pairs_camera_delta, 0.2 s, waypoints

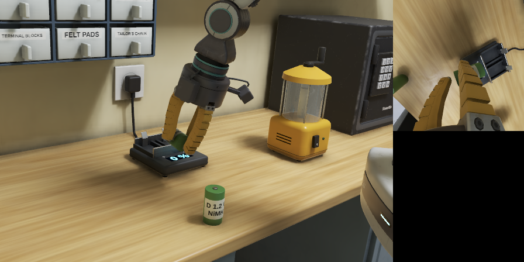R -28 21 855, -33 85 40, -44 -52 74, 34. Camera 371, 6 -95 -31

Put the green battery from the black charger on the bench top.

position x=+28 y=+28 z=-36 rotation rx=-3.7 ry=+6.8 rz=+4.4 grip=-31
